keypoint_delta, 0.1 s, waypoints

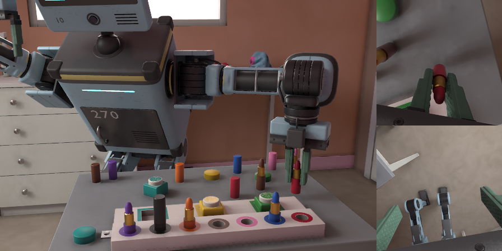R -463 44 904, 0 100 0, -98 0 22, 110. L 225 298 722, 0 100 0, 88 0 -47, 18. Base. Camera 346, 0 25 97, 100 1 0

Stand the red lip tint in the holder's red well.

R500500500 L501489484486500511515500488 B500500500
